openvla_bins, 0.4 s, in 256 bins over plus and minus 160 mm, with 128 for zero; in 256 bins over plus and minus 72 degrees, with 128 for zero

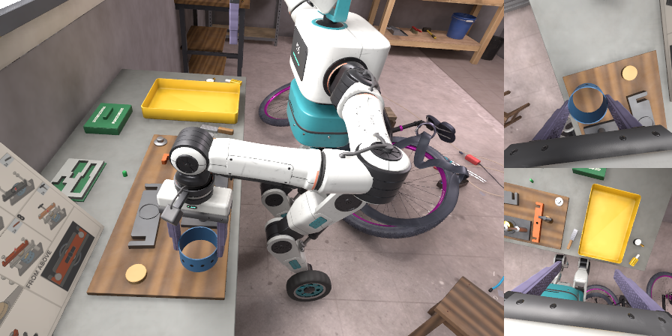R -61 -443 1018, -6 75 65, -6 -66 75, 128. L -113 167 665, -7 75 65, -99 -14 6, 83. Base. Camera 656, 7 -75 -65

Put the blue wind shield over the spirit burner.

128 128 128 128 128 128 255 158 65 111 128 128 128 145 128 128 128
